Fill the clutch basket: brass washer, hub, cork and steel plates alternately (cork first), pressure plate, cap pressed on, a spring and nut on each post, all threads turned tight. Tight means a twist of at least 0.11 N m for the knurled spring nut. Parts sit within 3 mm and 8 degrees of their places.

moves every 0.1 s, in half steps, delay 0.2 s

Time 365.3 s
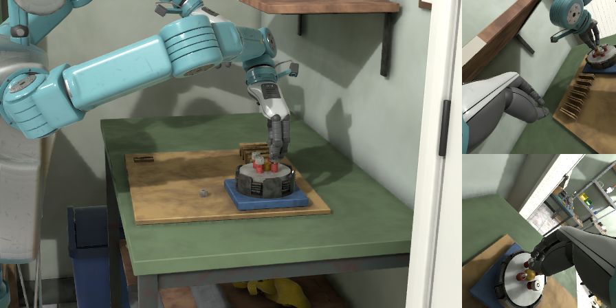C517 R522608618500600500524500403007t516535625i524557625m507557625e482550580 L494579700516599495405517527001t516465624i516441625m507457574e400538744

R500502502
R500494500t500507498m499495498
R500488500502478498500t500507498i499496499
R500492500502436498500m499495498e486482449
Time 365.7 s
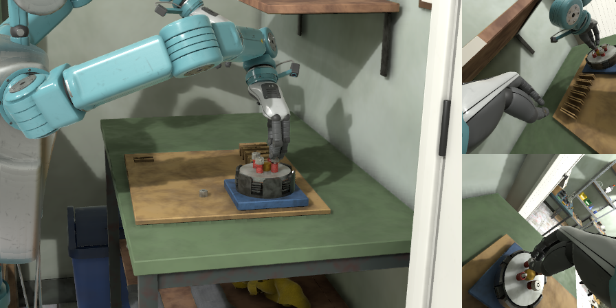C517 R522608618499600500523500403007t515536625i524557625m507558626e482550581 L494579700516599495405517527001t516465624i516441625m507457574e400538744

R500496500502402498500t500499500i500500501e482486427
R500500498500390500500t500496501i501502501m500502501
R500502498500388500500t500496501m501504501
R500500498500388500500t500497501i501502500e469524398
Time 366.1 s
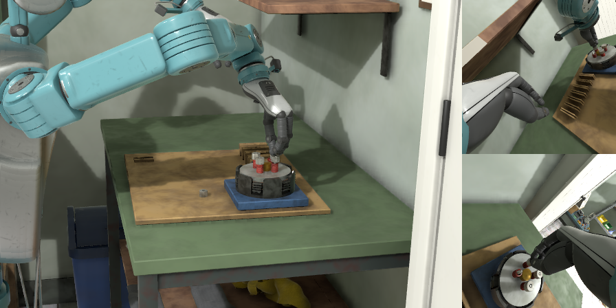C517 R522607618500600500552500415000t516542623i523554625m506553624e479548571 L494579700516599495405517527001t516465624i516441625m507457574e400538744

R498498498500388500500i500501500m500502501
R498500498502390500500
R502502498502392502500e468546426
R502500498500396502500
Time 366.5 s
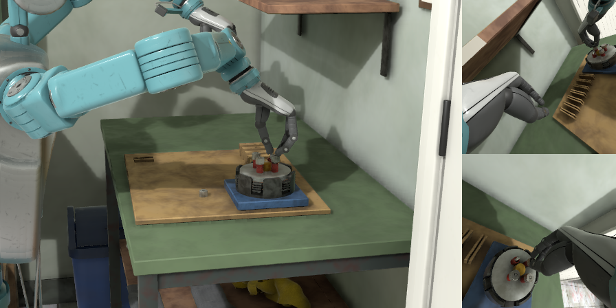C517 R522607618500600499600500492004t515537624i524557625m507557625e473553550 L494579700516599495405517527001t516465624i516441625m507457574e400538744

R502498498500402500500
R502500498502406500500
R504502500502406500500
R504500500500404500500e524526522 Le500500500
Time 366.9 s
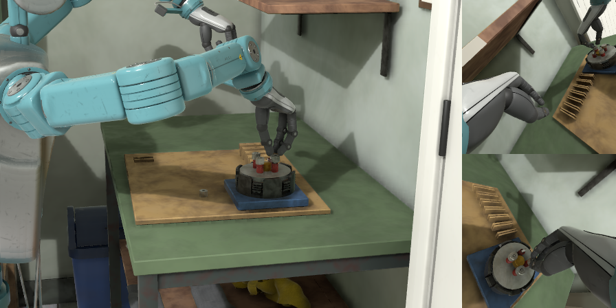C517 R522607617500600499577501564005t515537624i524557625m506557625e468562538 L494579700517599495405517527001t516465624i516441625m507457574e400538744

R502500500500400500500
R500502500500396500500
R500500500500390500500
R502500502500388500500
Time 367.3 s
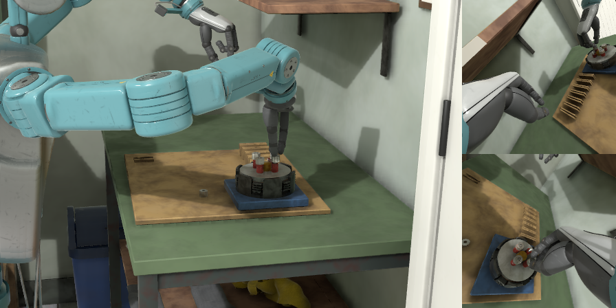C517 R522607617499600500517500599005t515537624i524557625m506557625e472567542 L494579700516599495405517527001t516465624i516441625m507457574e400538744

R502502502500388500500e546496613
R500506502500412500500
R500514502500456498500
R500518498498514498500
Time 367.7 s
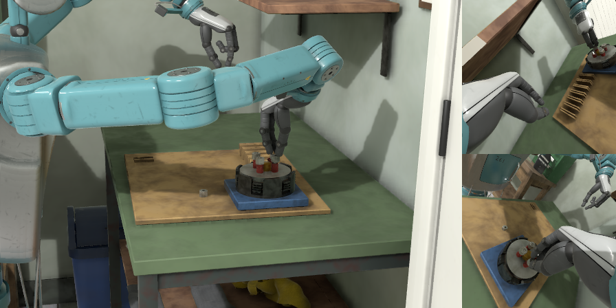C517 R523607617500600500448499585005t515537624i524557625m506557625e483568562 L495579700516599495405517527001t516465624i516441625m507457574e400538744

R500516496496568500500
R501514494496602500500m501503502e459502393
R501514494496614500500m501504502e449494394
R498514496498612502500m501504503
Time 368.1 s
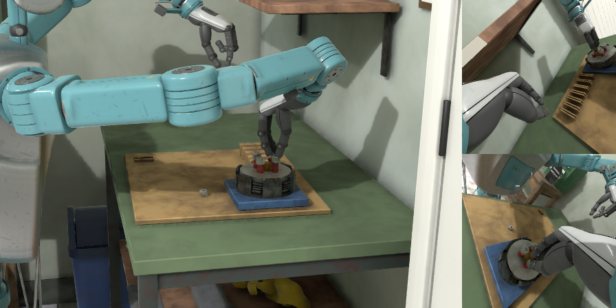C517 R522608618500600501442499581004t515537624i524557625m506554624e482568561 L494579700517599495405517527001t516465624i516441625m507457574e400538744

R498514496500604502500m500504503
R498514496500600500500m500504503
R496514496500598500500m500504503
R496514498500596502500e482490481 Le498500500
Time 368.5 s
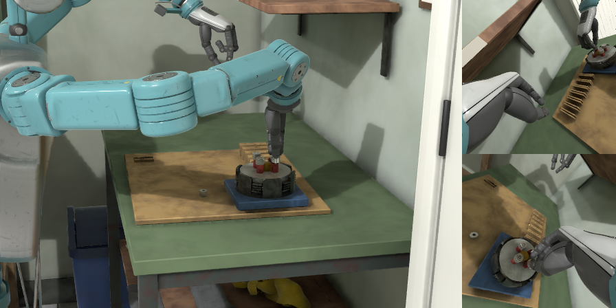C517 R522608618500600500518500598004t515537624i524557625m507556624e473567542 L494579700517599495405517527001t516465624i516441625m507457574e400537744

R496516498500596502500m500504503e496482500
R496516498500598502500e507482513
R496516498500602502500m501504504e521474536
R496516500500608502500e533468559
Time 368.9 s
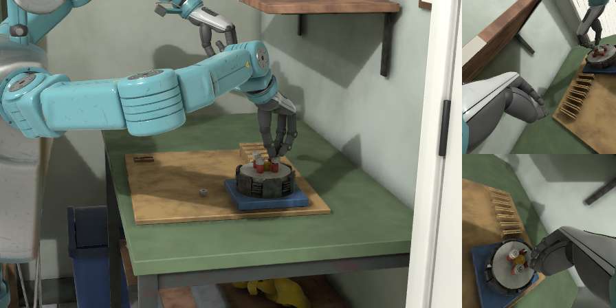C517 R522608618500600500578500563005t515537624i524557625m506557624e469565538 L494579700516599495405517527001t516465624i516441625m507457574e400538744

R496516502500612502500e538466575
R496518500500612502500e540468593
R498518500498614502500e535466601
R498518502498614502500e529474602
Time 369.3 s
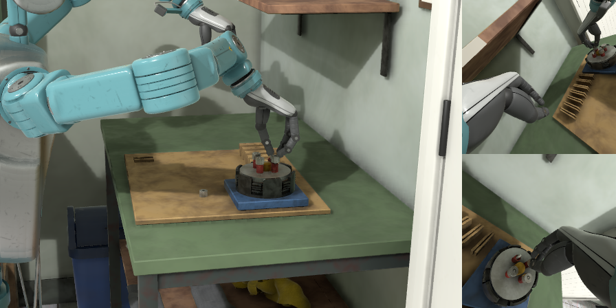C517 R522607618500600501599500490005t515537624i524557625m507557625e475558550 L494579700517599495405517527001t516465624i516441625m507457574e400537743

R498518502498612500500m500504503e521478603
R498518502500612500500e514484599
R498516502500588500500e508494572
R498516502500544500500m500504503
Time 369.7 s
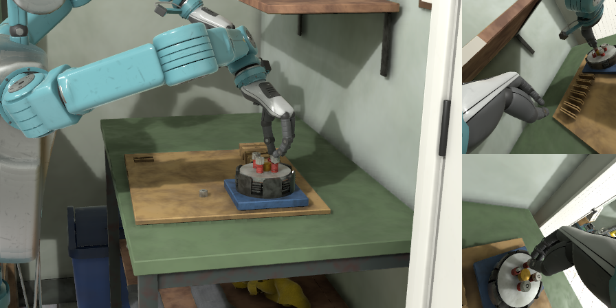C517 R522607618500600500559500420005t515537624i524557625m507557625e481551571 L494579700516599495405517527001t516465624i516441625m507457574e400537743

hold
R500516500
hold
Rm500505503
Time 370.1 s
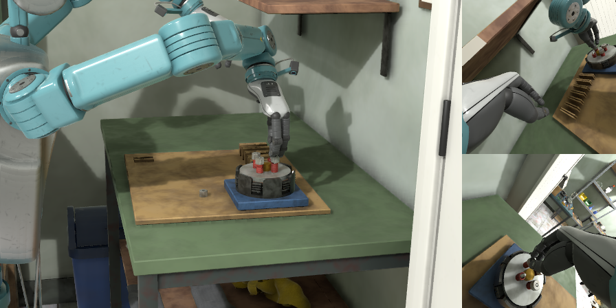C517 R522607618500600500523500403005t515537624i524557625m507557625e482550581 L494579700516599495405517527001t516465624i516441625m507457574e400538744

R500510500
R500500500
R502494500502476500500
R502496498502432498500
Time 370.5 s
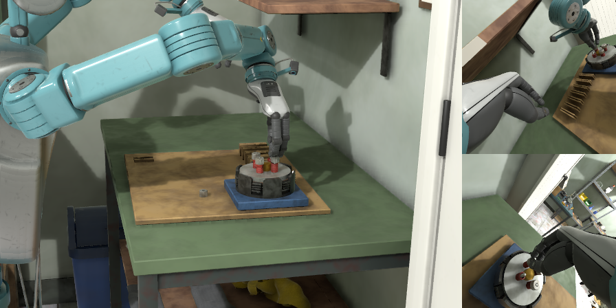C517 R522607618500600500523500403005t515537624i524557625m506557625e482550581 L494579700516599495405517527001t516465624i516441625m507457574e400538744

R500498496502400498500m500501500e481490417
R498500498500390500500m500497498
R500500500500388500500
R500500500500388500500m500497498e469526398
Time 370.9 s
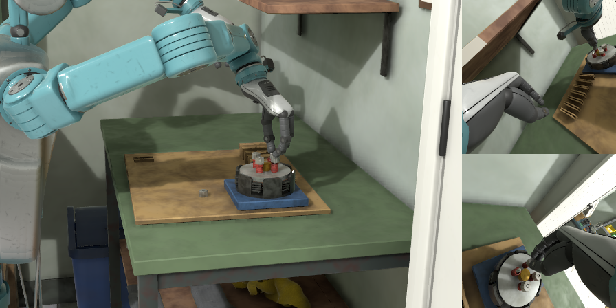C517 R522606618500600500570500429007t515537624i524557625m506560627e479548571 L494578700517599495405517528001t516465624i516441625m507457574e400538744

R500500498500388500500
R500500498502388500500e462542409
R500502498502392500500
R502500498500398500500
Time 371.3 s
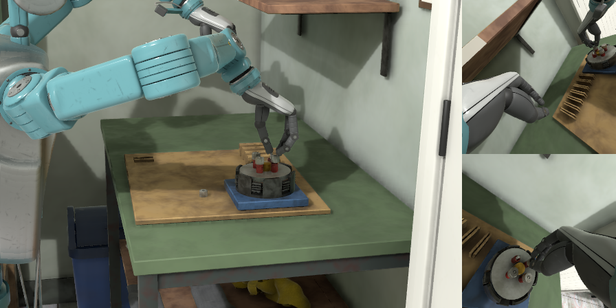C517 R522607618500600499600500504005t515537624i524557625m506557625e473554550 L494579700516599495405517527001t516465624i516441625m507457574e400538744

R502500498500402502500
R502502498500406502500
R504502498502406500500
R504500498502404498500e524524522 Le500500500
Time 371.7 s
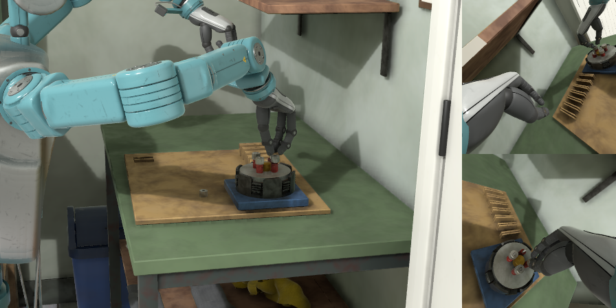C517 R522607617499600499570501572005t515537624i524557625m506557625e468562538 L494579700516599495405517527001t516465624i516441625m507457574e400538744

R502500500500400500500
R500502500500394500500
R500500502500390500500
R500500502500388500500
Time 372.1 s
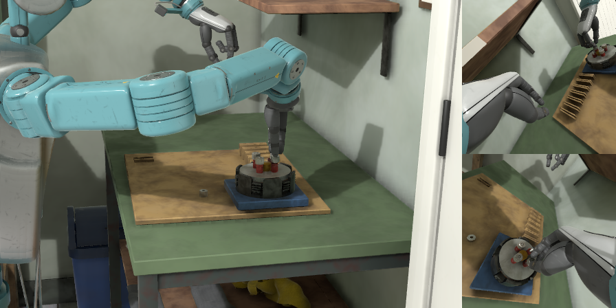C517 R522607617499600500505500600005t515537624i524557625m506557625e472567542 L494579700516599495405517527001t516465624i516441625m507457574e400538744

R500502502500388498500
R500508502500416498500
R500516500498462500500e512498543
R500516498498520500500
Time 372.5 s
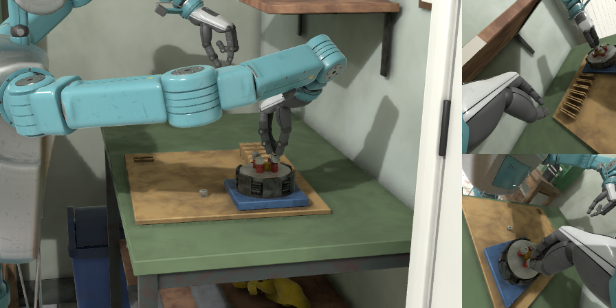C517 R522607618500600501432499573005t515537624i524557625m506557625e483568562 L495579700516599495405517527001t516465624i516441625m507457574e400538744

R500510498498572498500
R500510496498604500500
R500508496498614500500e449500394
R500508498500610500500e448492412
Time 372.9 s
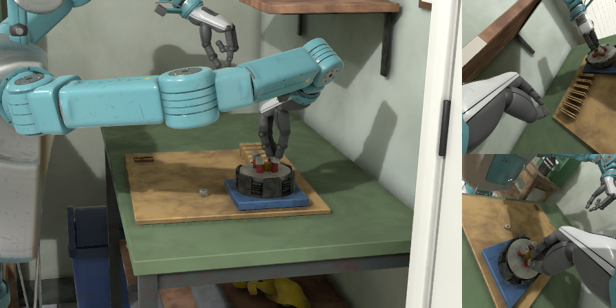C517 R522608618501600500443500582005t514537624i524557625m506557625e482568560 L494579700517599495405517527001t516465624i516441625m507457574e400537744

R498508498502604502500m500499500
R498508498502600502500
R498508498500598500500
R498508500500596500500t502499501
